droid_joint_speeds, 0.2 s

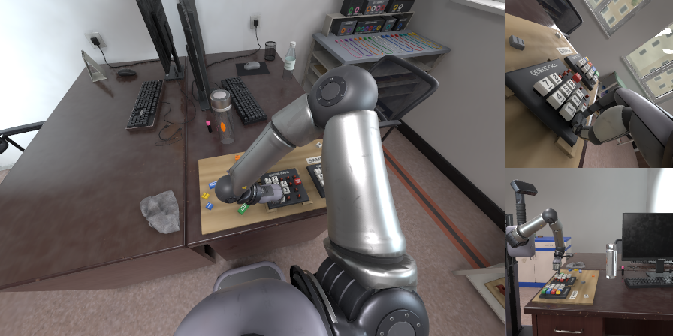R joints 125 11 41 126 106 90 3, 334 -141 54, -1 -25 -97, -2 -97 25, 8, tips 13 23 105, 13 51 106, 6 37 54, -8 35 49. Torso joints 670. Base. Camera 121 -17 572, 56 -13 -82, -22 -97 0

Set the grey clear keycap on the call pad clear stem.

[0.00, -0.01, 0.00, -0.01, 0.01, 0.00, 0.03, 1.00, -0.004, -0.030, 0.006, -0.006, 0.025, 0.009, 0.000, 0.000, 0.000, 0.000, 0.000, 0.000, 0.000, 0.000, 0.000, 0.00]
